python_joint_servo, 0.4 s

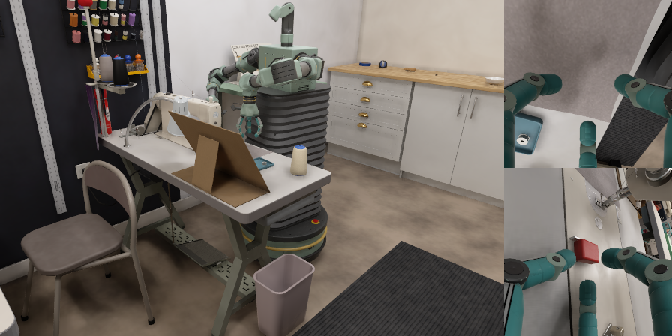R joints 27 69 -71 122 81 1 28, 396 -168 793, 51 78 -37, 83 -32 46, 30, tips 0 -22 146, 20 12 147, -20 11 146. L joints 97 33 -112 134 -123 87 -48, 342 125 849, -1 0 -100, -56 -83 0, 57, tips 0 37 147, 32 -18 147, -31 -18 146. Torso joints 318. Base. Camera 1314 1512 1384, -53 -75 -39, -82 58 1
right.servo_j([0.463, 1.206, -1.236, 2.123, 1.406, 0.009, 0.487])
right.gripper.move(0.030)
right.move_thumb(0.000, -0.022, 0.146)
right.move_index(0.020, 0.012, 0.147)
right.move_middle(-0.020, 0.011, 0.146)
left.servo_j([1.694, 0.572, -1.949, 2.336, -2.153, 1.515, -0.846])
left.gripper.move(0.057)
left.move_thumb(0.000, 0.037, 0.147)
left.move_index(0.032, -0.018, 0.147)
left.move_middle(-0.031, -0.018, 0.146)
torso.move(0.318)
base.move(0.000, 0.000, 0.000)

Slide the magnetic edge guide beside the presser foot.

right.servo_j([0.205, 0.996, -0.832, 2.088, 1.186, -0.288, 0.774])
right.gripper.move(0.020)
right.move_thumb(0.000, -0.018, 0.146)
right.move_index(0.016, 0.009, 0.147)
right.move_middle(-0.016, 0.009, 0.146)
left.servo_j([1.606, 0.601, -1.798, 2.307, -2.192, 1.671, -0.129])
left.gripper.move(0.085)
left.move_thumb(0.000, 0.051, 0.146)
left.move_index(0.043, -0.025, 0.147)
left.move_middle(-0.044, -0.025, 0.146)
torso.move(0.317)
